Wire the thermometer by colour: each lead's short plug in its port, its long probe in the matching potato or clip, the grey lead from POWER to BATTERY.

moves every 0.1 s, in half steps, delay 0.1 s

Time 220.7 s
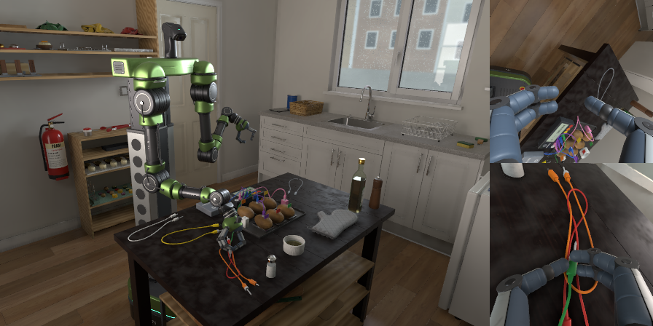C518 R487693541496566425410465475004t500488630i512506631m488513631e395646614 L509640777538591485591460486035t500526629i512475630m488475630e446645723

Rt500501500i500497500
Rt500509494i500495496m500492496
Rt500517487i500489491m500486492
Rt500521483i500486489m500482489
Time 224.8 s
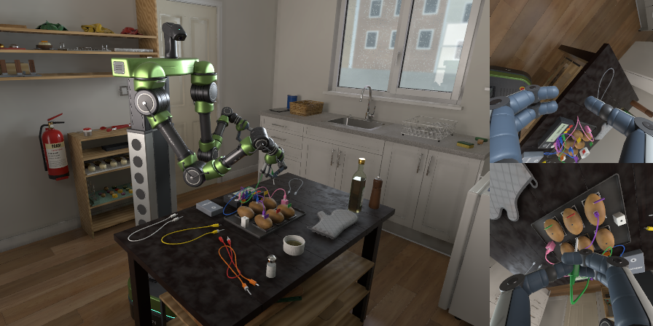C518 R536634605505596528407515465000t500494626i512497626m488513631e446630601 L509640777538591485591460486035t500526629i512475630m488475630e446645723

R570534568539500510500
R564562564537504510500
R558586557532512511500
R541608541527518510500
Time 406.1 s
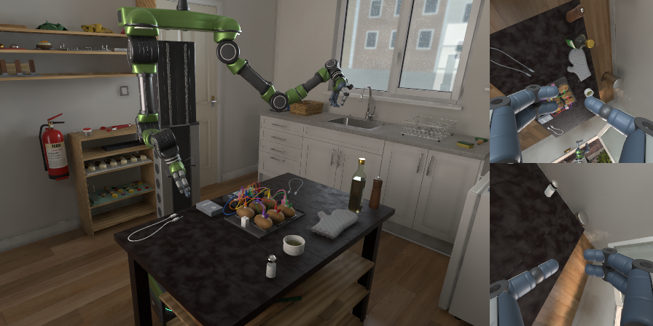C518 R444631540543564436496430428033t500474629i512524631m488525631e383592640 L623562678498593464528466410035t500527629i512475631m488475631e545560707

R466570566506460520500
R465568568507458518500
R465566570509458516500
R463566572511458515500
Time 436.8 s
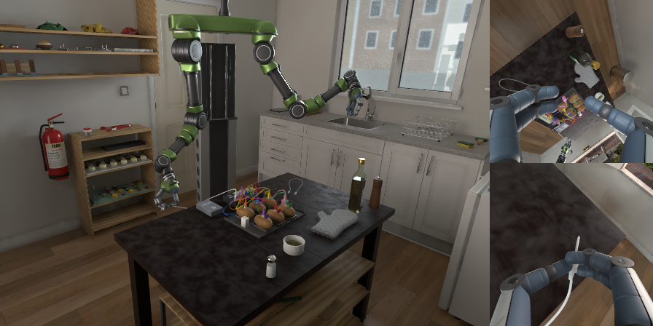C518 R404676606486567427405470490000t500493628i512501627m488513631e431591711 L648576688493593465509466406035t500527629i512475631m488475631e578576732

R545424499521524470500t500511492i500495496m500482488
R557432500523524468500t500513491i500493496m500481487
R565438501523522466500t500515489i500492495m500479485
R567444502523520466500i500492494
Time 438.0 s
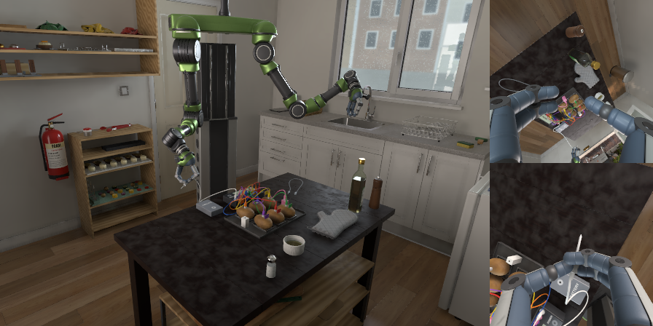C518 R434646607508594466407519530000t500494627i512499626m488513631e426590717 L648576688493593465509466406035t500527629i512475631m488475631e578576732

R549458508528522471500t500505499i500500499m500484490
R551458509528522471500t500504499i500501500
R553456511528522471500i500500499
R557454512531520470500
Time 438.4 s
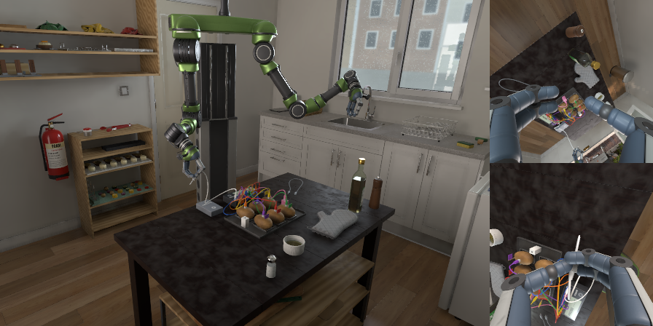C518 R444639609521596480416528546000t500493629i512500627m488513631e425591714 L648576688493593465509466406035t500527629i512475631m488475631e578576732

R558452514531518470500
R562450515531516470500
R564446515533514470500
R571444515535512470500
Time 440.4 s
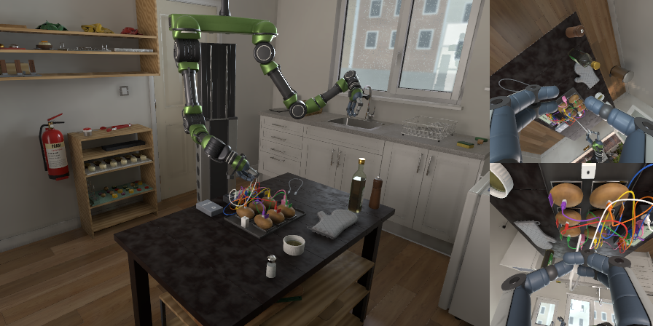C518 R509638596557576532433519572000t500494628i512498626m488513631e433588671 L648576688493593465509466406035t500527629i512475631m488475631e578576732

R466626489503532507500
R480614496503528507500t500515491m500475480
R490592500503522507500
R495556503501514504500
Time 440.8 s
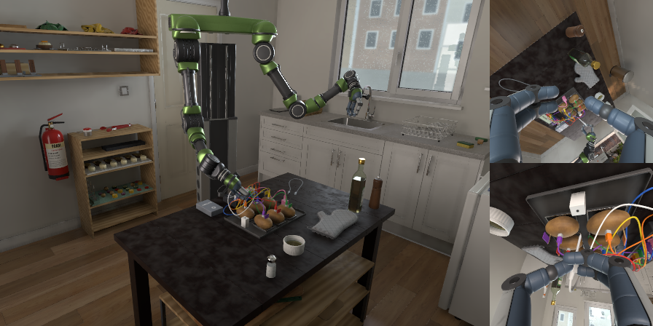C518 R503660594559577523447515584000t500494628i512498626m488513631e432588671 L648576688493593465509466406035t500527629i512475631m488475631e578576732

R496526501
Rt500511495i500494496m500477482
Rt500508498i500497498m500479484
Rt500504500i500499499m500481486
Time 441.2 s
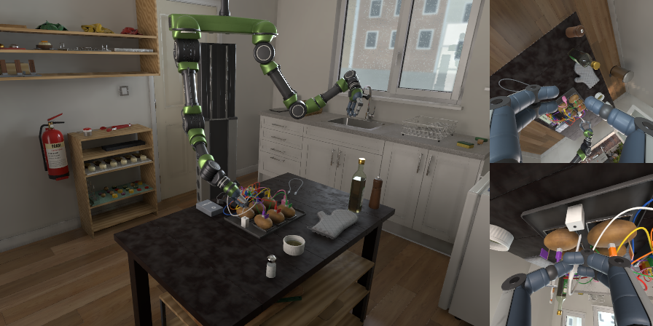C518 R502667594559578520452514587000t500494628i512498627m488513631e433588670 L648576688493593465509466406035t500527629i512475631m488475631e578576732

Ri500500499m500483487
hold
R500500500
R511506498
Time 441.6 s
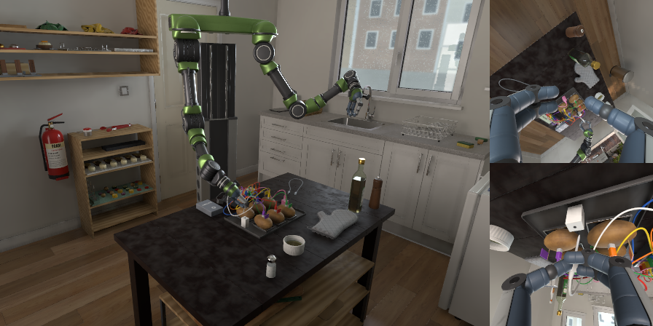C518 R502667594559578520452514587000t500493630i512500628m488513631e433588670 L648576688493593465509466406035t500527629i512475631m488475631e578576732

R519514496
R517512495m500483488
hold
hold
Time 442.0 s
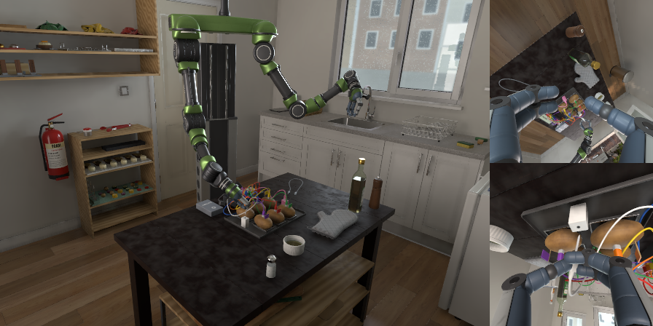C518 R505669593559578520452514587000t500493630i512500628m488513631e435587668 L648576688493593465509466406035t500527629i512475631m488475631e578576732

hold
hold
hold
R490508500500500492500
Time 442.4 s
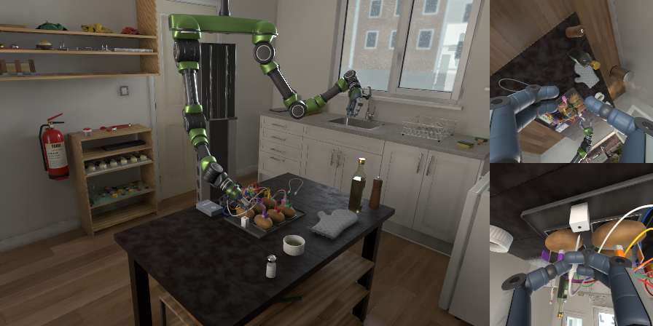C518 R505669593559578520452514587000t500493630i512500628m488513632e435587667 L648576688493593465509466406035t500527629i512475631m488475631e578576732

R486516497497500485500
R488518500
R496514501
R501508504
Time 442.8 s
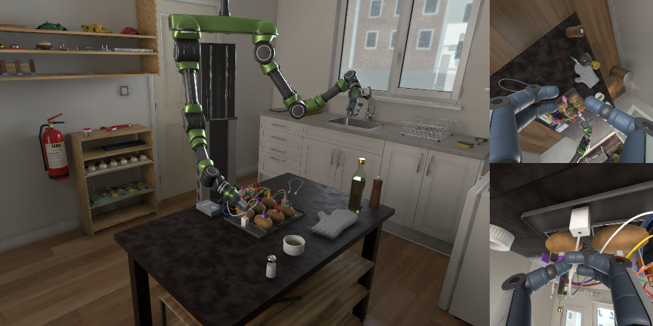C518 R504672592564574519453518586000t500493630i512500628m488513632e435586665 L648576688493593465509466406035t500527629i512475631m488475631e578576732

R503506505500500498500
hold
R500504502
R496506501
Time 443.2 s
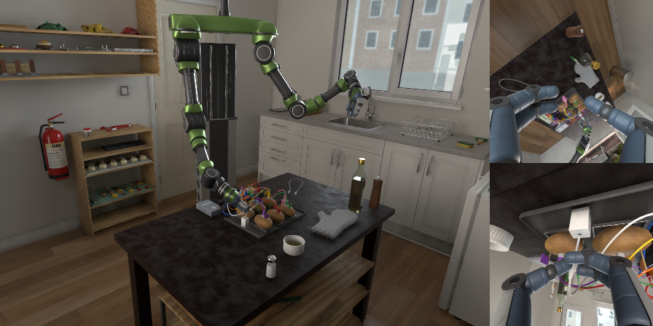C518 R505673593565574519453518586000t500493630i512500628m488513631e435586664 L648576688493593465509466406035t500527629i512475631m488475631e578576732

R494506501t500506497
R487508501t500505498i500499499m500484489
R483510503
R485510503
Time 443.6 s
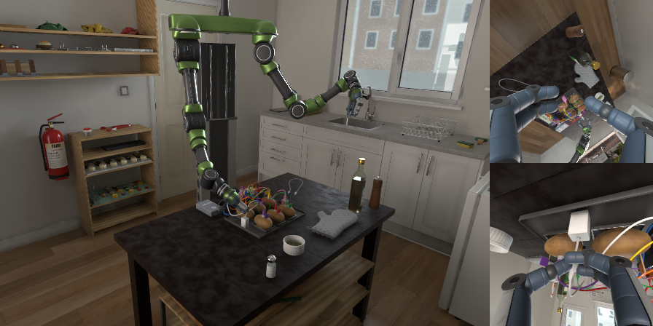C518 R504674593565574519453518587000t500493630i512500628m488513631e435585663 L648576688493593465509466406035t500527629i512475631m488475631e578576732

Rt500507497i500498498m500482487
Rt500509495i500496497m500481486
Rt500511494i500495496m500480485
Rt500513492i500494495m500478484
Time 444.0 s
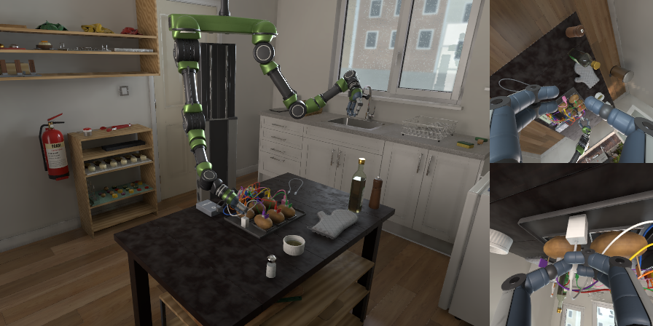C518 R502675593565574519453518587000t500493629i512500628m488513631e435585662 L648576688493593465509466406035t500527629i512475631m488475631e578576732

Rt500516489i500491493m500476481
R498512502t500517488i500491492m500475480
R498520502i500491492
R498528502i500491493
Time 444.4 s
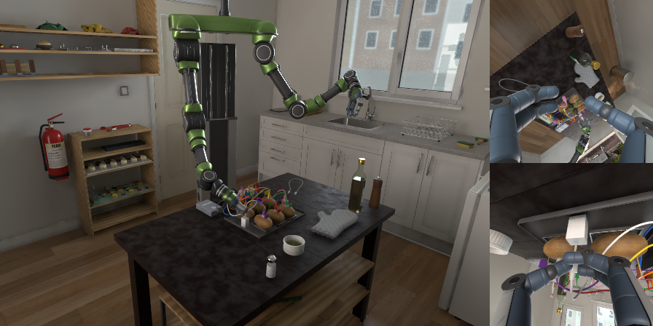C518 R503676593565574519453518586000t500493629i512498627m488513631e435585662 L648576688493593465509466406035t500527629i512475631m488475631e578576732

R497534504
R498530502
R497532504t500519484m500477488
R497528504
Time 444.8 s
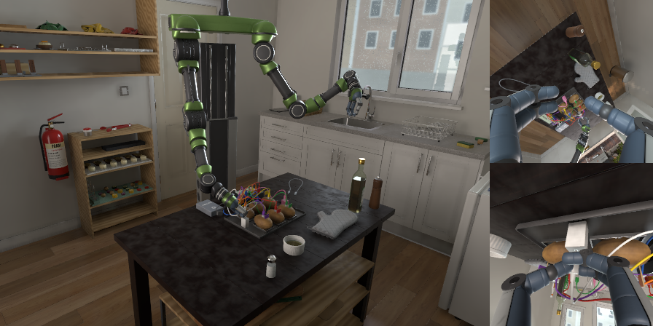C518 R502680593565573519453519587000t500494628i512497626m488513631e437581655 L648576688493593465509466407035t500527629i512475631m488475631e578576732

R497518504
R495516505
hold
hold
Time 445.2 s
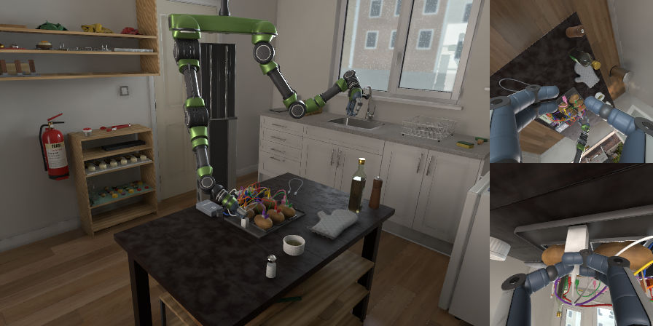C518 R503681592565573519454519587000t500495626i512497625m488514631e441576646 L648576689493593465509465407035t500527629i512475631m488475631e578576732

R495516505500500502500
hold
hold
R497508504500500500500e489524532 L496506497501502496500
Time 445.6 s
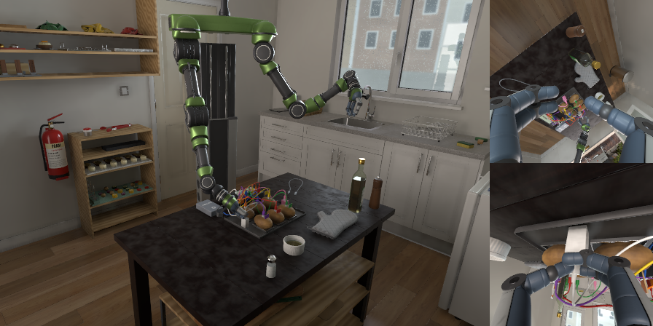C518 R503681592565574519454519587000t500495626i512497625m488514631e441575645 L648576689493593465509465407035t500527629i512475631m488475631e578576732

R498500502t500514490i500495497m500481491 L496512501502504492500
R498500502500500498500t500505497i500498499m500493498 L493522503505508487500
R498498502t500499500i500501500m500499500 L491530502506510481500
R492496500497502493500t500498500i500502500m500501500 L487544503509516475500
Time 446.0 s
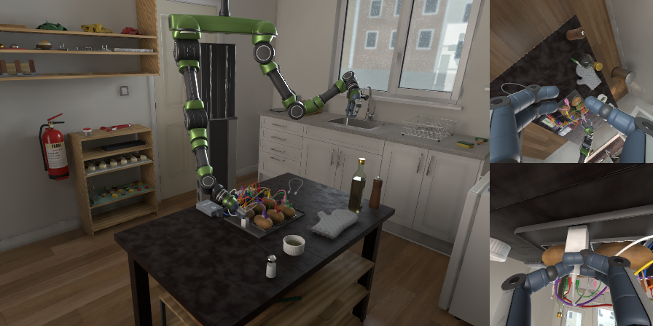C518 R503681592565574519454518587000t500495626i512498625m488515632e439579651 L648579689497594466504467406035t500527629i512475631m488475631e576577732

R488492500496502491500t500496500i500503500m500502500 L484556507510522469500
R478484496493504486500t500496500i500504500m500503499 L481564510511526468500
R470474496491506482500t500488502i500515502m500509498 L479568512511528466500
R456462497484508476500t500483503i500521504m500514498 L475570511511528466500
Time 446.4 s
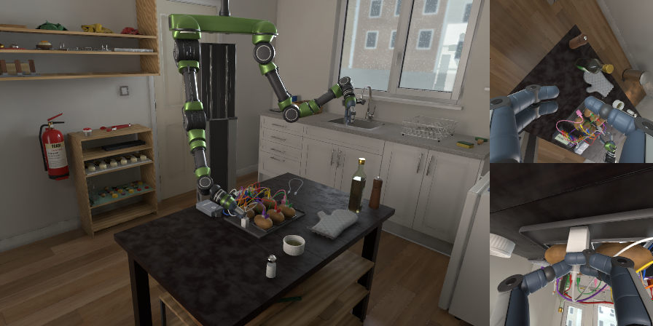C518 R500679591570569516457524587006t500489627i512504626m488520631e436582655 L646591690512595473484475405035t500527629i512475631m488475631e566583733

R442450496479510473500i500520504m500509499 L474570509513530468500
R428442491472512478500i500513503m500502500 L472570508513532468500
R422438484468516485500t500496501i500507502m500497500 L472572508512534470500
R422444474468520497500 L470572506512536472500
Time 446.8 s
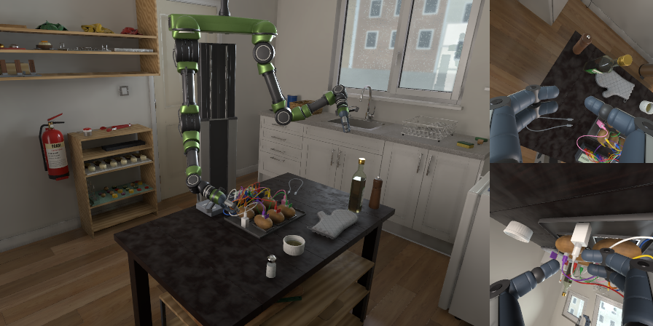C518 R491671589579562503466539585032t500476629i512522630m488528631e430587665 L642602692524594476465485408035t500527629i512475631m488475631e558586733

R424454462470524508500m500498500 L468572506512536472500
R426468444477526514500i500501500 L466572505512536474500
R424478431484528517500 L464572505512538474500
R419484420491528512500 L460570504509538475500
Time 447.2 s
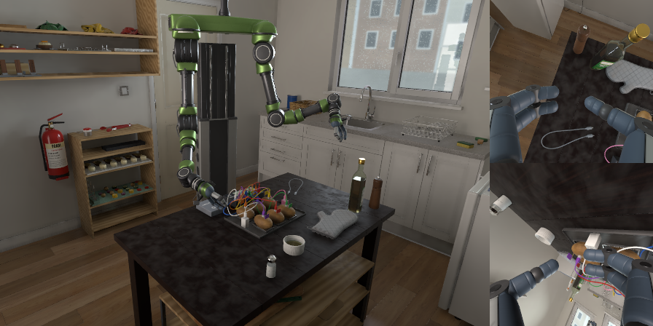C518 R476663580574565480476553582034t500474630i512525631m488525631e425591678 L636616693535590476442501419035t500527629i512475631m488475631e545590735

R413486417496526507500 L458570504509540477500
R407486417497524504500 L456568503508540479500
R404484423498522502500 L454568503508542481500
R400480428498522502500 L453568502508542481500
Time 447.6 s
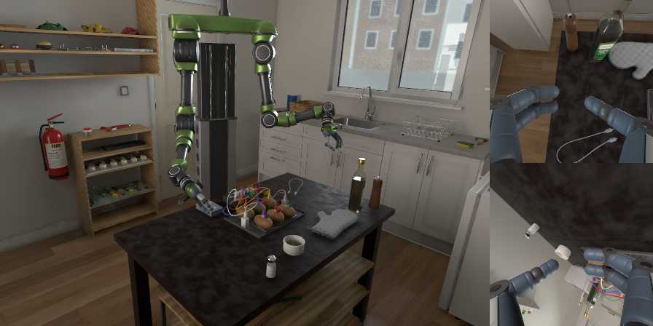C518 R463661566568566469486554583034t500474630i512525631m488525631e423590673 L630627693541587472427513433035t500527629i512475631m488475631e538592736

R401478435498522502500 L450568504506544483500
R418480450498518502500 L448566504505544485500
R441486467498512502500 L446566503503544486500
R468492485 L444564503503544486500
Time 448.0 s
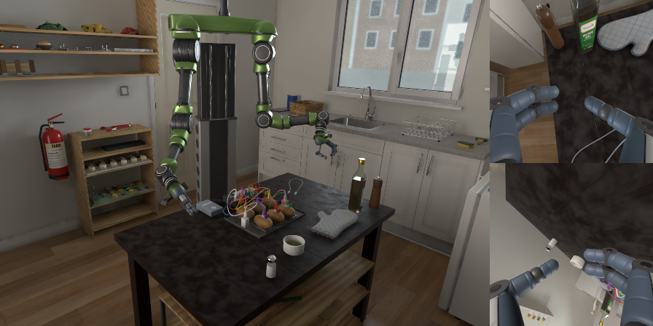C518 R447658555564566460495555584034t500474630i512525631m488525631e420588667 L622639693541584464414523455035t500527629i512475631m488475631e530592737

L442564502502546488500
L440562502500546490500
R500498500 L438562502500546492500
L436560501497546493500
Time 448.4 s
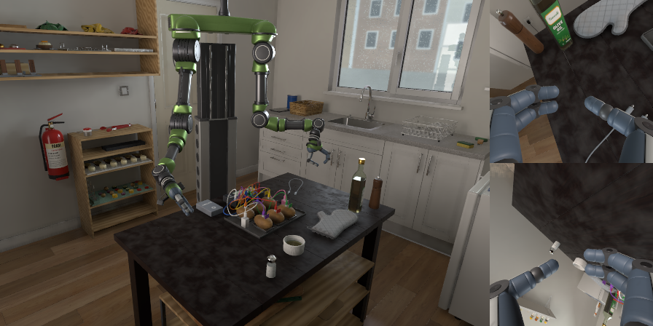C518 R444658554563566459496555583034t500474630i512525631m488525631e419587665 L611650692535582454407530481035t500527629i512475631m488475631e524592738

L434560503497546493500
L434558505495546495500
L432556504495546497500
L429554506494546499500
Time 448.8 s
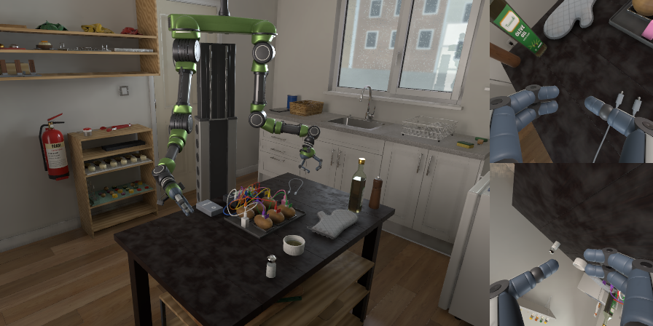C518 R444658553563566459496555583034t500474630i512525631m488525631e419587665 L600661692524579444406533507035t500527629i512475631m488475631e520592739

L427554507492546500500
L427552507492546500500
L427550507489546502500
L427546509489546504500
